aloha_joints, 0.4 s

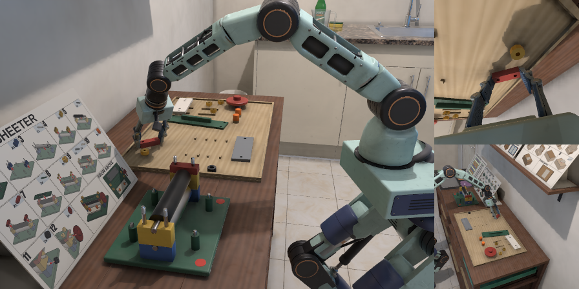R joints 7 50 -16 75 -19 38 65, 666 -300 34, 20 -46 -86, 92 39 1, 67. Torso joints 241. Base. Camera 550 827 548, -8 -90 -44, -100 10 -1
[0.124, 0.880, -0.272, 1.306, -0.328, 0.660, 1.141, 0.49, 0.241, 0.000, 0.000, 0.000]

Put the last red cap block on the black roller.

[0.129, 0.836, -0.250, 1.312, -0.327, 0.697, 1.089, 0.39, 0.241, 0.000, 0.000, 0.000]
